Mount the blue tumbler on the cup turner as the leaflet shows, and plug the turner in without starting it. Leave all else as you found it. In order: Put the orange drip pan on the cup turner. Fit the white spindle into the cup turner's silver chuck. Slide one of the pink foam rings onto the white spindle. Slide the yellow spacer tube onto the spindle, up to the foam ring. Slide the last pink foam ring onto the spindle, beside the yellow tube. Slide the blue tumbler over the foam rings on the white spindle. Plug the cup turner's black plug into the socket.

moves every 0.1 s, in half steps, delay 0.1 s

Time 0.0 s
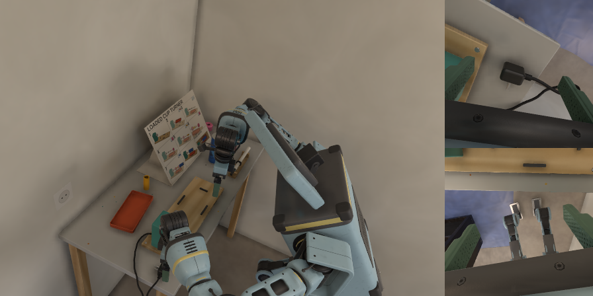C537 R524727487499600500517500599110e550688557 L490768424501600499484499401110e530722360

hold
R500496500 L500496500
R500488500e492506498 L500488500e500506502
R502476500e488506496 L500476500e500504504
R500468500e492496496 L500468500e500494504
R500458500e494488494 L500458500e500488506
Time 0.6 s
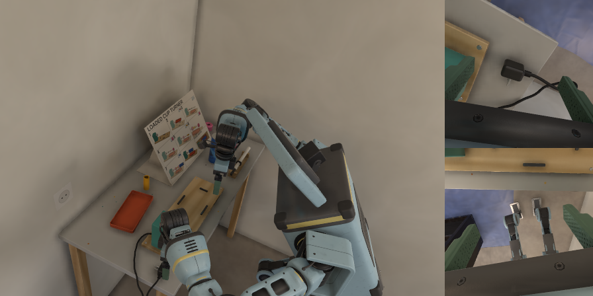C537 R524723487499600500517500599110e549689557 L490764424501600499484500401110e530722360

R502448500500500502500e496478492 L500448500500500502500e500482508
R502450500e500472494 L500450500e502474506
R500462500e500472494 L500460500e502474506
R498460500e500470494 L500460500e502472506
R500456500e502466494 L500456500e502466506
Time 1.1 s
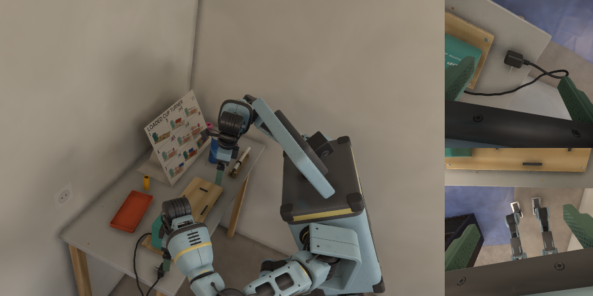C537 R524710487499600500517500599110e548683556 L490752424500600500484499401110e530717362

R502460500e504468496 L500458500e504468506
R500458500e504466496 L500458500e504468506
R500456500e506462494 L500456500e504464506
R500462500500500502500e506464496 L500462500e506466504
R502462500e506466496 L500460500500500502500e506466506
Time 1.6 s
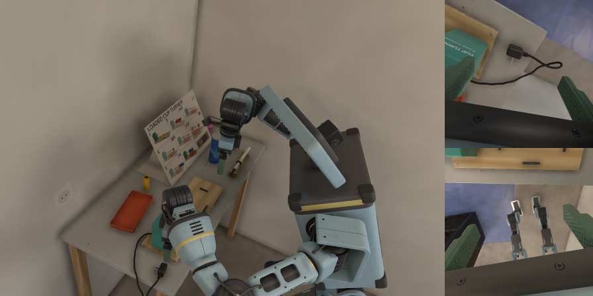C537 R524698487498600500517500599110e549673554 L490739424500600500484500401110e531707363

R502456500e508460494 L500456500e508462506
R500454500e510456494 L500452500e508460508
R500456498e512456494 L500454500e508458508
R502460498e512460494 L500460500e510462508
R502460500e514460494 L500462500e512462508
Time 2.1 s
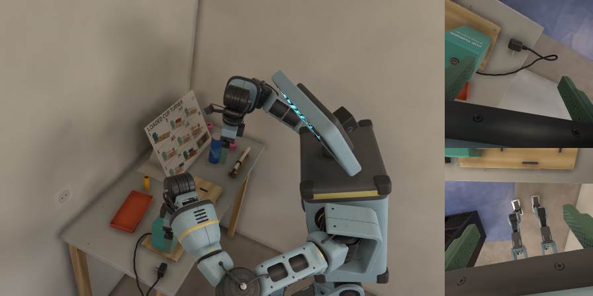C537 R524686487498600500517500599110e552662553 L490727424499600500484499401110e533697365

R500458500e516458494 L500458500e514460510
R500460500e518460492 L502460502e514462512
R498466500e520464492 L500468500e516466514
R498476502e522470492 L500478498e520470516
R496486500500500498500e522476492 L500486500500500498500e520476518
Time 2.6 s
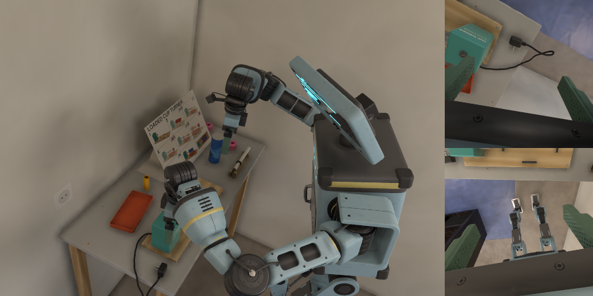C537 R524676487498600500517500599110e556651551 L490717424499600500484499401110e537686368

R496500500e512492492 L500500502500500496500e510496516
R494510502500500498500e498508496 L500512500e500512510
hold
hold
hold
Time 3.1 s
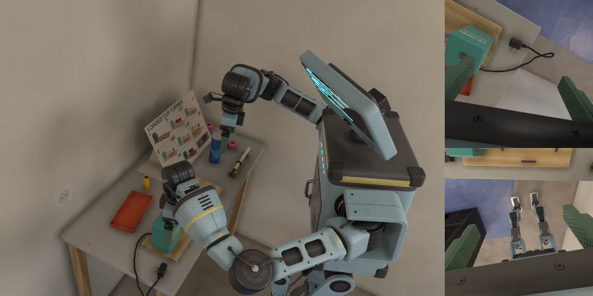C537 R523676487499600500517500599110e559649550 L489717424501600499484500401110e540685371

R504496498500500500500 L502496500
hold
R500498496498500500500
R504500492496500498500
R510502486492502496500e500500504
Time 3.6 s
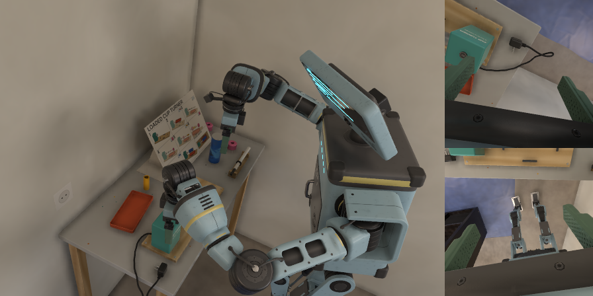C537 R523676487500600499517501599110e559649549 L490717424501600500484500401110e540685371

R512504478488504496500e502498504
R513504472486504494500e502500504
R517504466482504492500e502502504
R521508462478506488500e500508508
R525504457476508487500e500506508
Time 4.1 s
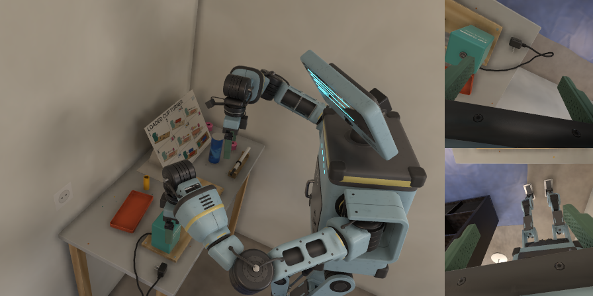C537 R527677479506599486520513597110e559650550 L490717424501600500484500401110e540685371

R529502451474510485500e500506508
R533496445472512481500e500506508
R535492441468514477500e500508510
R537488441467516473500e500510510
R539480439465520469500e500510510
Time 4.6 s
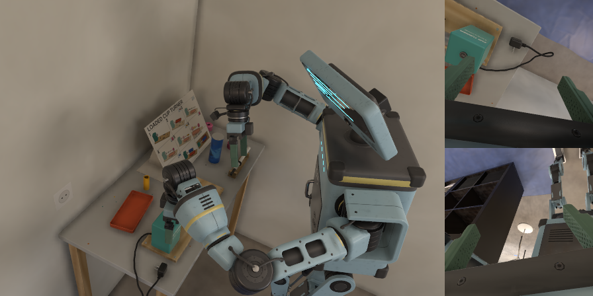C537 R537677463521587455538535586110e559652553 L490717424501600500484500401110e540685371

R539472439465522465500e502510512
R539468441465524459500e502512512
R535458441465528455500e502512514
R527452445465530451500e500514514
R517448452467530445500e500516514
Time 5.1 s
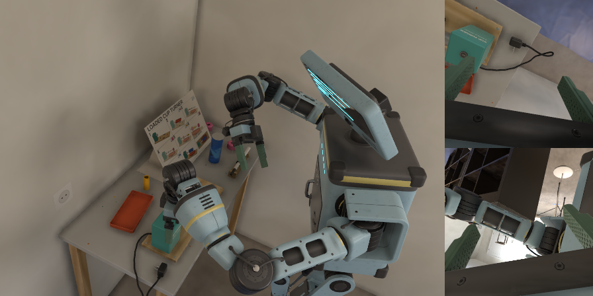C537 R546667446534555424571538559110e559655556 L490717424501600500484500401110e540685371

R507444458469532441500e502514514
R497444462473536437500e502514514
R483446468475538431500e502516514
R469452475474538427500e502516514
R456460483476540424500e504514516
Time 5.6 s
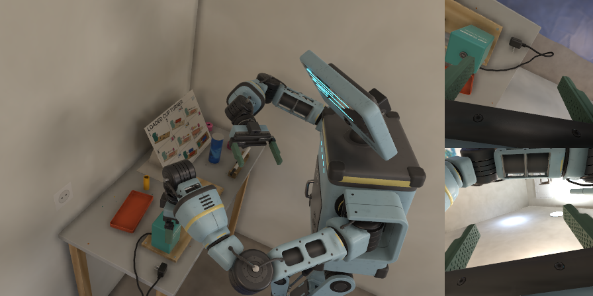C537 R545654437527516405596501528110e560658559 L490717424501600500484500401110e540685371

R444476491480540420500e504516516
R436490499484542418500
R428506505488542418500
R424526514490542416500
R426546522492544416500
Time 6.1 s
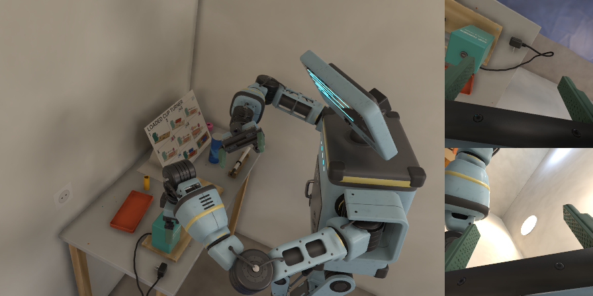C537 R528651437490493401575433497110e561662562 L490717424501600500484500401110e540685371

R431564529494544418500
R439582535498544418500e504516514
R451598541502544418500
R465610547504544420500
R479614552506544426500
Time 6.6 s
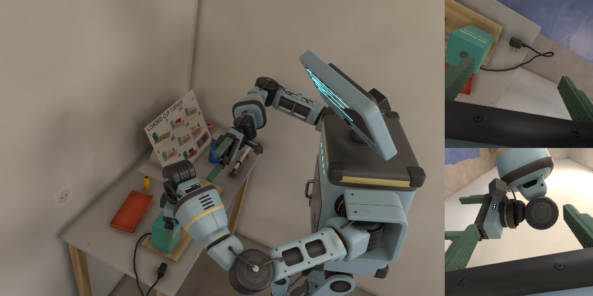C537 R511675448448518416493402484110e562667567 L490717424501600500484500401110e540685371

R495620556511542428500e506512510
R511622562515542430500e506512510
R527618563519540434500e504508510
R539612565519536438500e504508510
R549604567521536442500e504508510
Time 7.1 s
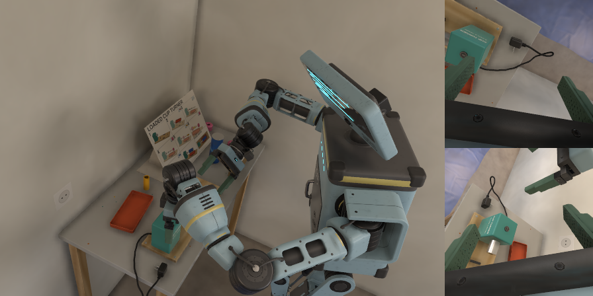C537 R514705463445558440434426488110e564670570 L490717424501600500484500401110e540685371

R557590569523534448500e504506508
R565580567525530451500e504508506
R567570565525526453500
R567558561525524459500
R565548557523522464500
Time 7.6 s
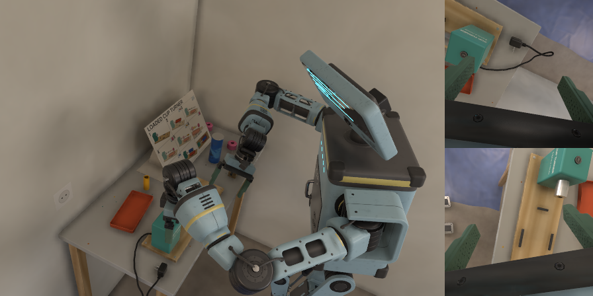C537 R531727481468590469406466501110e565672572 L490717424500600500484500401110e540685371

R561536553523518468500e502508504
R557528549521516472500e502510504
R553522543519514476500e502506504
R545516537518510480500e502504502
R537512529516508484500
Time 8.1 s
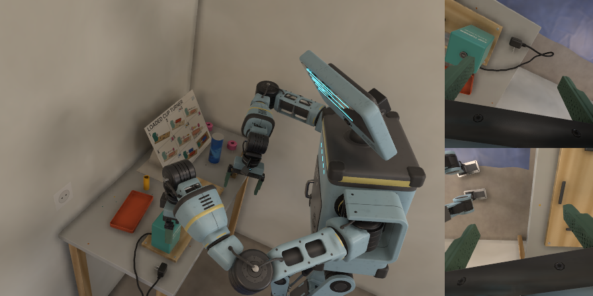C537 R547736494491599491401492513110e566674574 L490717424501600500484500401110e540685371

R528508523512506488500
R520504518508504490500
R512502512506502494500
R506502506
hold
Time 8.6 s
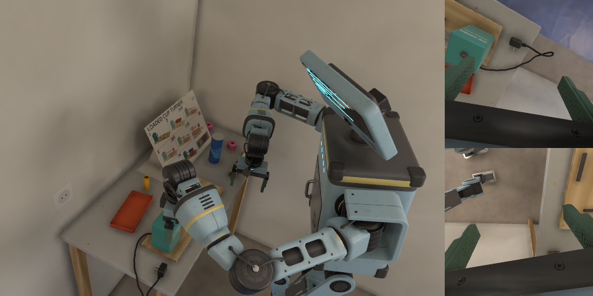C537 R554738499500600500401500516110e567674574 L490717424501600500484500401110e540685371

hold
hold
B504501498
B513504491
B526507483
B539510475
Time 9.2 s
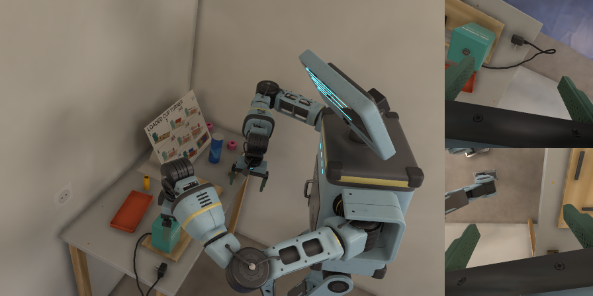C537 R550737501499600500402499519110e564674575 L484716427500600500481500402110e532685373

B550512469
R494502500 B557513464
B560514462
B559514462
B556513463
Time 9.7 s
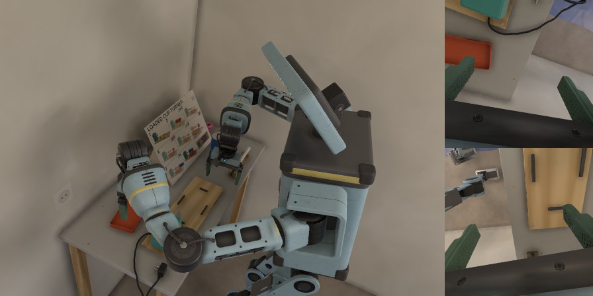C537 R523738510500600500405500532110e548674582 L448717446501600499468500405110e489685385

B549512468
B540510474
B529507481
B516504489
hold
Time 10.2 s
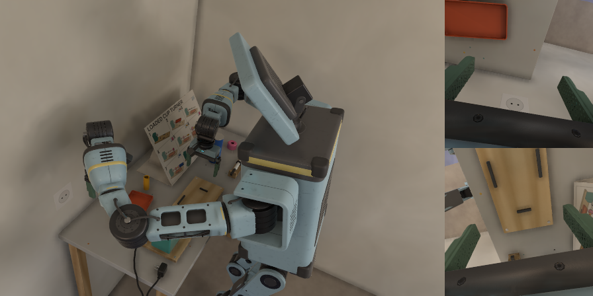C537 R507738518500600500408500540110e539674588 L426717461501600499460500408110e462685397

hold
hold
hold
hold
hold
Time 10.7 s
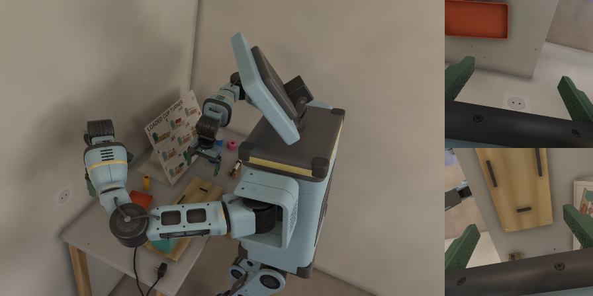C537 R508738518500600500408500540110e539674588 L427717461500600499460500408110e463685397

hold
hold
R456508487496498502500 L508512482498514506500e505496474
R409516474490496502500 L511526464496528512500e511494448
R391518466486494504500 L513530456494532512500e513498442
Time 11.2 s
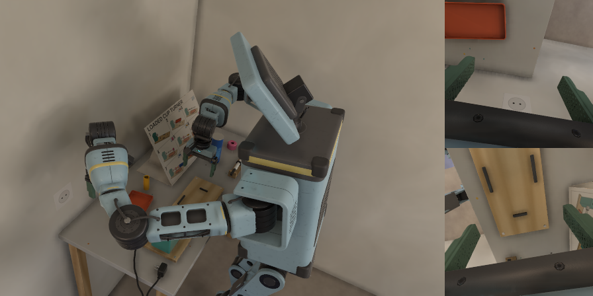C537 R498739516499600497408500539110e535675584 L429719457496600498451496413110e464684391

R393518466484492506500 L513530458494532512500
R393518468484492506500 L515526460494534514500
R393518470484492506500 L515526462494534514500
R393518468482492506500 L513528460494534514500
R393518468482492506500 L513528460494532514500
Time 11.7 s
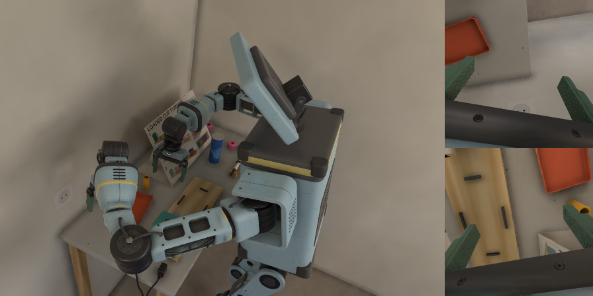C537 R469744507495598482405501532110e526683572 L432727446482598496427484433110e469686377

R391516466484492506500e465520429 L513526460494532514500
R397520468484492506500e464520421 L513528462494534512500
R415542474484492506500e474532425 L513528462496534512500
R442562481486494506500 L513526464496530512500
R470544489 L510514478496518508500
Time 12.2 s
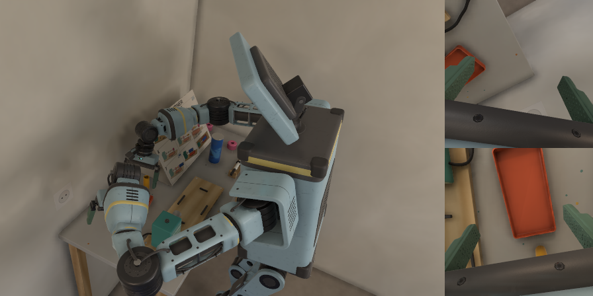C537 R447752501493595469403501525110e518689555 L436734436470595499414473457110e475687365

R490516496
hold
L500500500500500500500
hold
R498504496
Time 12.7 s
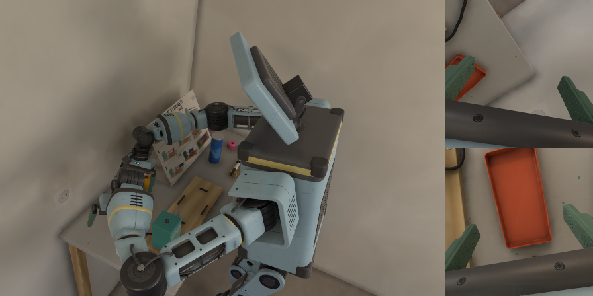C537 R444756500492594467403500524110e518692550 L437735434468595500412470462110e478686361

R496530482
R491560468
R491574462
R493570468
R498562482
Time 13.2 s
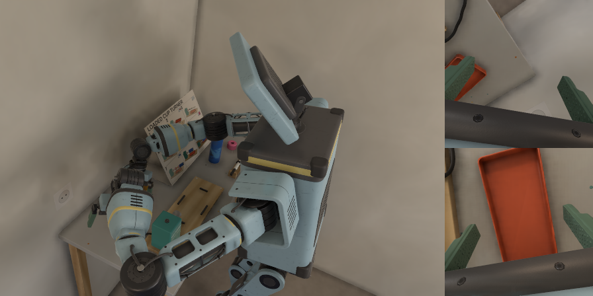C537 R442770493492594467403501524110e517700537 L436735434468595500412470462110e478686361

R500556494
R498546500
R498536500
R500520500
hold
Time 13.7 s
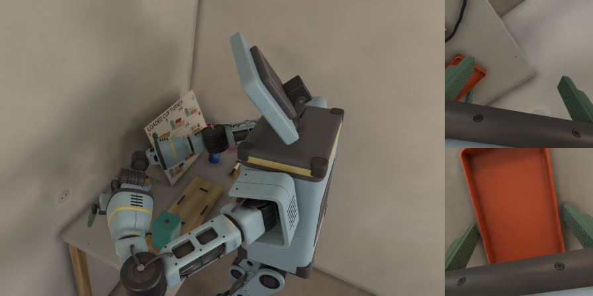C537 R442781492492594467403500524110e518704527 L437735434468595500412470462110e478686361

R500500502
hold
R500500500500500500497
hold
R500500500500500500497
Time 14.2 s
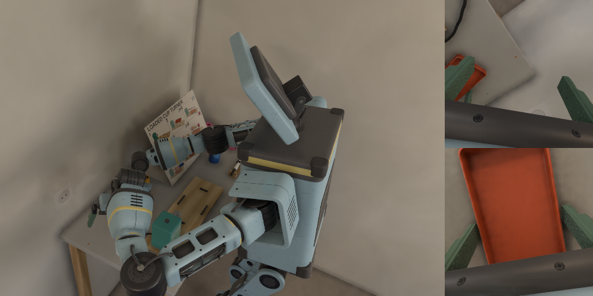C537 R442781492492594467403500524107e518704527 L437735434468595500412470462110e478686361

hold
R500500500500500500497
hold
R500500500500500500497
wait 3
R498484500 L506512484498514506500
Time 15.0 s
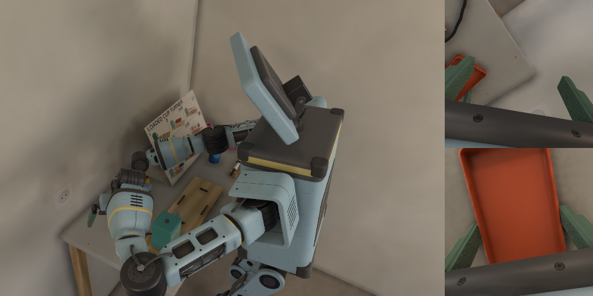C537 R442781492492594467403500524099e518704527 L437735434468595500412470462110e478686361

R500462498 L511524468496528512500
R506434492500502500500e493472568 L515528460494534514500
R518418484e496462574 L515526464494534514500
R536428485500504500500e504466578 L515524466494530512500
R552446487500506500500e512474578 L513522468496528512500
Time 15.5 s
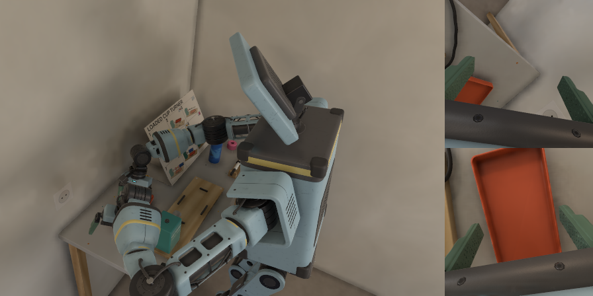C537 R444769490492594467403500525100e517699539 L439741426459591505409461484110e486685351

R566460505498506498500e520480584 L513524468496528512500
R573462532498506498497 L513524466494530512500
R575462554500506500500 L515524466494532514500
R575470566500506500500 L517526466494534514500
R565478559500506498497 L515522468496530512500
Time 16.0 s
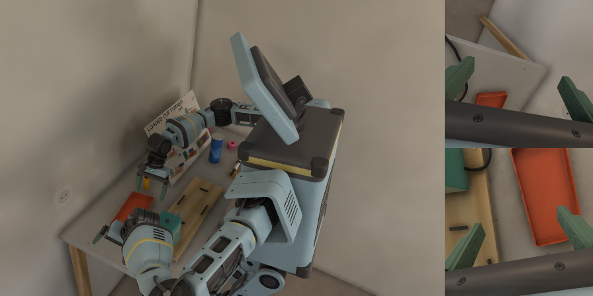C537 R461756495489594468405499531095e524693564 L443747417451586514414450512110e498680341

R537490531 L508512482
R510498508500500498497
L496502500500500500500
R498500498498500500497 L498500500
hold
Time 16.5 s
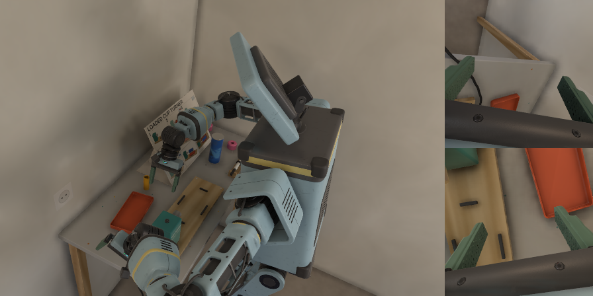C537 R470754503489594468406500534086e530691575 L445750413449584519420446524110e503676337

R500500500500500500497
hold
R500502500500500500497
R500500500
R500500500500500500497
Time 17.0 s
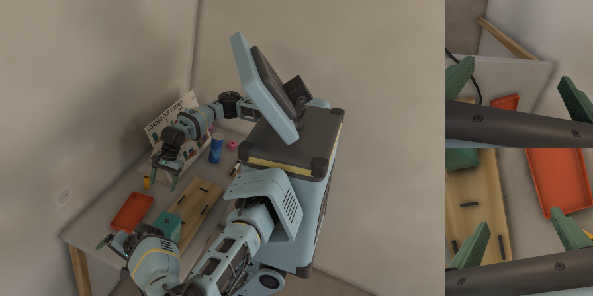C537 R470754503488594468406500534080e530692575 L445750413449584519420446524110e504676337

hold
R500500500500500500497
R500500500500500500533
hold
hold
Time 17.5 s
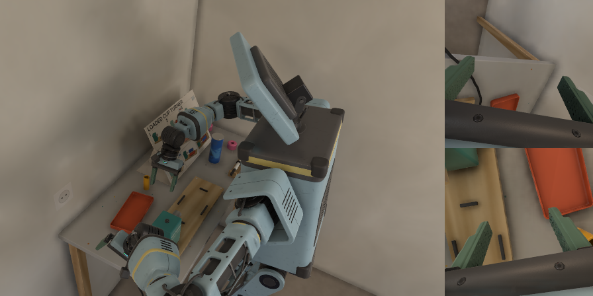C537 R470754503488594468406500534082e530692575 L445750413449584519420446524110e503676337

hold
hold
hold
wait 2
R460492493500498500500
R420482484500494500500
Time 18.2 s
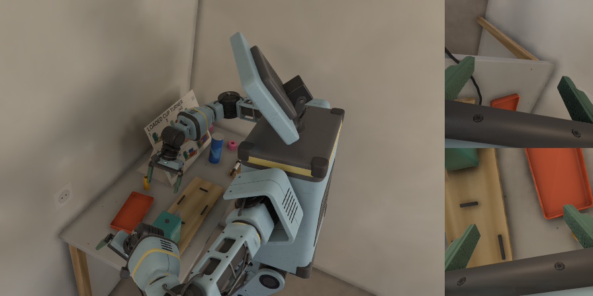C537 R467753502488594468406500534110e528691572 L445750413449584519420446524110e503676337

R406478480500492500500
R410486480500492500500
R430514485500492502500
R454540491502494502500
R478536498
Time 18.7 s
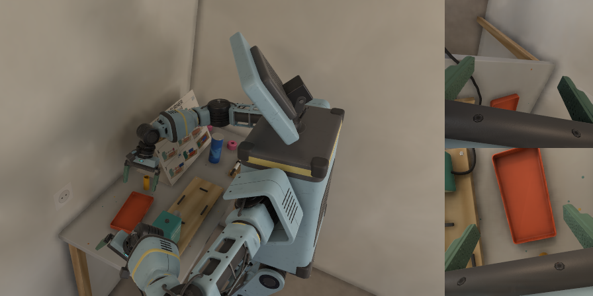C537 R447753498491594467404500527110e519691556 L445750413449584519420446524110e503676337

hold
hold
hold
R494532482
R489564466500498500500
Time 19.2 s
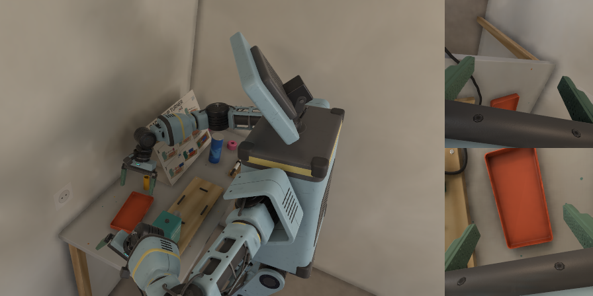C537 R445756498491594467404500527110e518693551 L445750413449584519420446524110e503676337

R491576462
R491570470
R496564482
R498556494
R498546500
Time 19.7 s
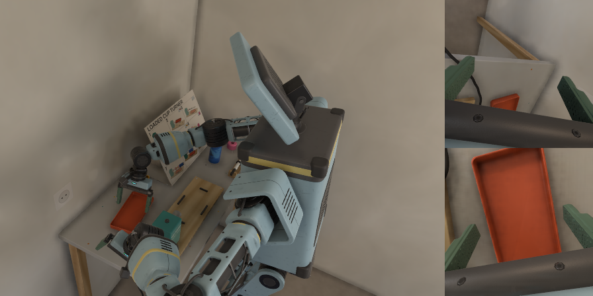C537 R443776491492594467403500526110e518703533 L445750413449584519420446524110e503676337

R500536500
R500520500
hold
hold
hold
R500500500500500500497
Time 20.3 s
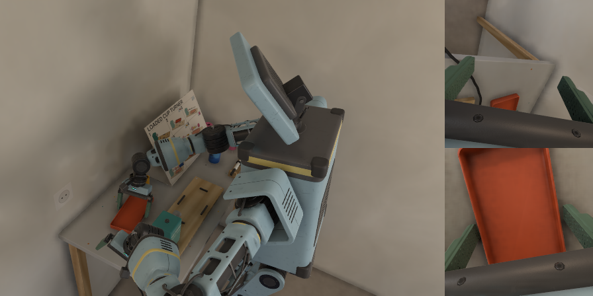C537 R443781491491594467403500526110e518705529 L445750413449584519420446524110e503676337

hold
R500500500500500500497
hold
R500500500500500500497
hold
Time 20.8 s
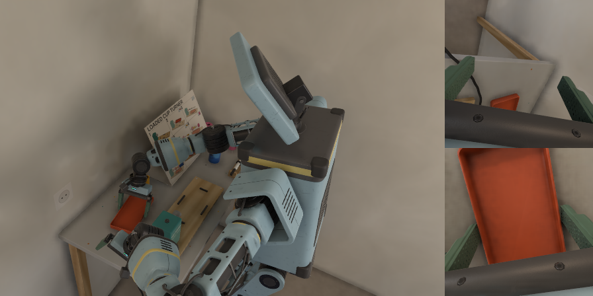C537 R443781491491594467403500526101e518705529 L445750413449584519420446524110e503676337

R500500500500500500497
hold
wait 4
R500484500
R502462500e495480536
R508436500e493468562
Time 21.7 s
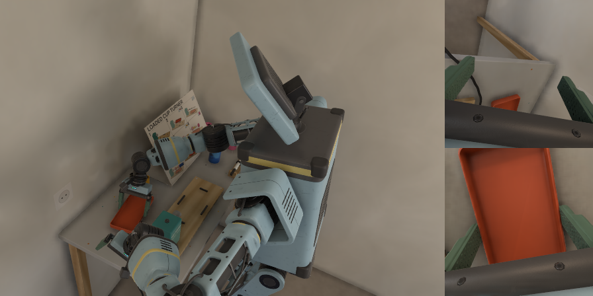C537 R443779491491594467403500526099e518705530 L445750413449584519420446524110e503676337

R518418500e498462578
R538422503e504466588
R554430505498504500500e512466590
R566442517498506498500
R575448532500506498500
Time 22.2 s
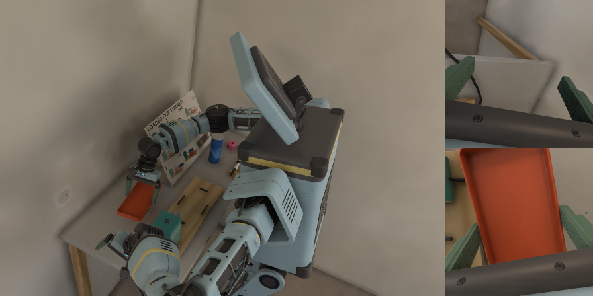C537 R454758492490594467404500528099e520694556 L445750413449584519420446524110e504676337

R577460550500506500500
R571470563500506500500
R573484562498506498500
R579498556498506498500e560492579
R587514542500508498500
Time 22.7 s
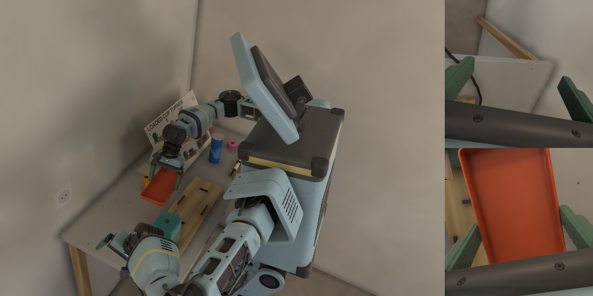C537 R473752505488594468406500533099e531691576 L445750413449584519420446524110e504676337

R591526526500508500500
R590542510500506500500
R584552500500506500500
R566568495500504498500
R546582495500502498500
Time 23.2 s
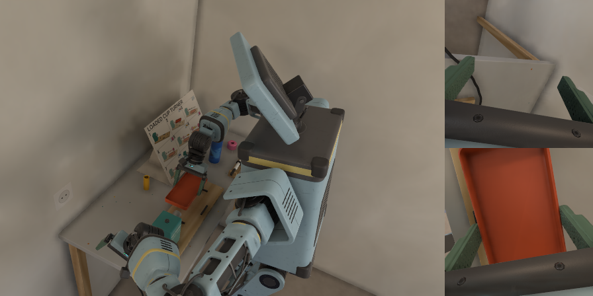C537 R498764509486594469408500540099e547697589 L445750413449584519420446524110e504676337

R526564497
R510526500
hold
R500500500
hold
R506502498502500500500
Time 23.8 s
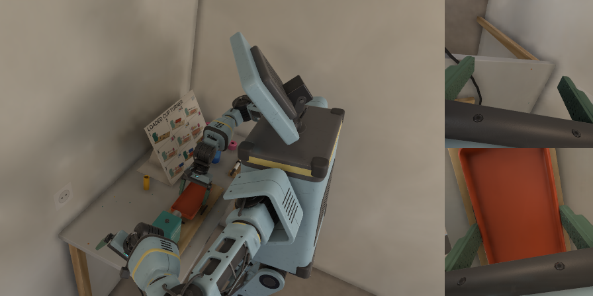C537 R502773509486594469408500540099e549702589 L445750413449584519420446524110e504676337

R512506498
R512510498504500498500
R506510500506500496500
R500510498e488498492
R498510496502500500500
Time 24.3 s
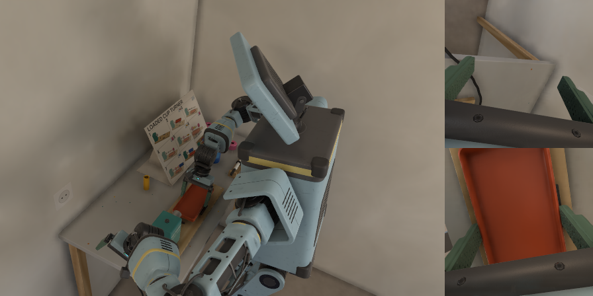C537 R503775508488595472408500540099e548702588 L445750413449584519420446524110e503676337

R496506492
R496504488
R496504490496500502500
R498506496494500502500
R500506500494500502500
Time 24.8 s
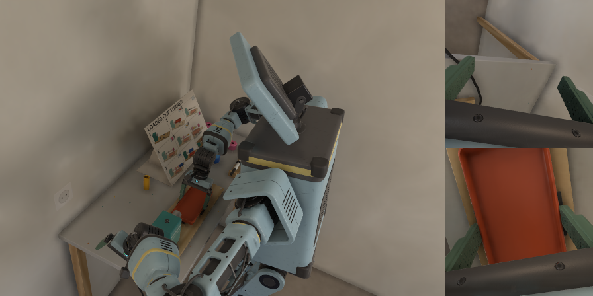C537 R503777506487595470408500540099e547704586 L445750413449584519420446524110e503676337

R500506502
R500504502
hold
hold
R500504500498500500510
hold
